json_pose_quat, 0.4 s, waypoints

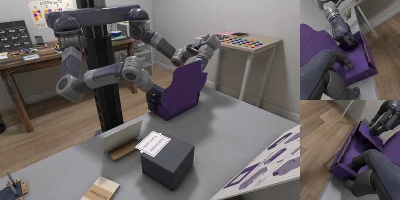R 543 -43 26, 3 -5 -100, -2 100 -5, 4, tips 15 37 123, 23 55 123, 7 55 123, -10 43 53, -22 42 51. L 541 162 67, 5 -22 -97, -17 96 -23, 47, tips 15 -17 124, 24 -78 125, 8 -81 125, -10 -41 66, -21 -40 59. Base. Camera 1104 -466 473, -71 50 -50, 60 80 -5
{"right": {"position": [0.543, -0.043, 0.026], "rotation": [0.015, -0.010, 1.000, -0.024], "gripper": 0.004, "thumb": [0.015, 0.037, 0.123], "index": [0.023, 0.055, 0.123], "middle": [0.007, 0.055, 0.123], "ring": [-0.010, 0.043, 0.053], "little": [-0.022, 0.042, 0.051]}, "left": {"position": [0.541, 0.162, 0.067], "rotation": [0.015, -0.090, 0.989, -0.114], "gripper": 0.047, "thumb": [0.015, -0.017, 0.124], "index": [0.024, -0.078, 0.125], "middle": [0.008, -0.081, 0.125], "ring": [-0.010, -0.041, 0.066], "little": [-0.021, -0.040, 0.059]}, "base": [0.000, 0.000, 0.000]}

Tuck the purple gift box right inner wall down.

{"right": {"position": [0.546, -0.046, 0.014], "rotation": [-0.008, -0.017, 1.000, -0.022], "gripper": 0.000, "thumb": [0.020, 0.069, 0.106], "index": [0.021, 0.044, 0.118], "middle": [0.005, 0.041, 0.116], "ring": [-0.010, 0.043, 0.055]}, "left": {"position": [0.545, 0.171, 0.069], "rotation": [0.008, -0.090, 0.979, -0.181], "gripper": 0.017, "thumb": [0.016, -0.029, 0.121], "index": [0.023, -0.071, 0.124], "middle": [0.006, -0.072, 0.124], "little": [-0.021, -0.040, 0.057]}}
